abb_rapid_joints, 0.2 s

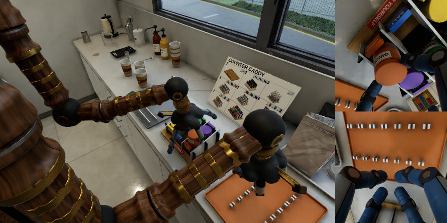R joints -27 -5 38 118 7 -100 -144, 549 -331 1056, 25 2 -97, -68 71 -16, 25, tips 0 -23 179, 22 0 178, 0 22 178, -23 0 178. L joints -76 2 44 104 -10 -92 -60, 541 -20 994, 26 0 -97, 2 100 0, 54, tips 0 36 179, 132 0 169, 0 -37 179, -124 0 173. Torso joints 668. Base. Camera 174 -486 1641, 36 67 -65, 84 -54 -9
T_ROB_R: MoveAbsJ [-26.5,-4.6,38.0,118.2,6.9,-100.1,-143.7], vmax, fine, tool0;
T_ROB_R: g_MoveTo 25.0;
T_ROB_R: Set_thumb [0.0,-22.9,178.7];
T_ROB_R: Set_index [22.1,-0.5,178.4];
T_ROB_R: Set_middle [0.1,21.8,178.5];
T_ROB_R: Set_ring [-22.6,0.2,178.3];
T_ROB_L: MoveAbsJ [-76.2,2.4,43.5,103.5,-9.6,-92.3,-59.9], vmax, fine, tool0;
T_ROB_L: g_MoveTo 53.7;
T_ROB_L: Set_thumb [0.0,36.4,179.1];
T_ROB_L: Set_index [132.0,0.0,169.1];
T_ROB_L: Set_middle [0.3,-36.9,179.0];
T_ROB_L: Set_ring [-123.9,0.0,172.5];
Set_torso [667.7];
Set_base [0.0,0.0,0.0];

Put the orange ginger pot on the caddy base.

T_ROB_R: g_MoveTo 24.9;
T_ROB_R: Set_thumb [0.0,-23.0,178.4];
T_ROB_R: Set_index [22.2,-0.4,178.4];
T_ROB_R: Set_middle [0.1,22.3,178.4];
T_ROB_R: Set_ring [-22.5,0.2,178.3];
T_ROB_L: MoveAbsJ [-76.0,1.4,42.8,100.7,-9.0,-88.7,-58.6], vmax, fine, tool0;
T_ROB_L: g_MoveTo 38.6;
T_ROB_L: Set_thumb [0.0,31.4,177.2];
T_ROB_L: Set_index [132.8,0.0,168.7];
T_ROB_L: Set_middle [0.3,-30.1,176.5];
T_ROB_L: Set_ring [-123.6,0.0,172.7];
Set_base [0.1,0.1,0.0];
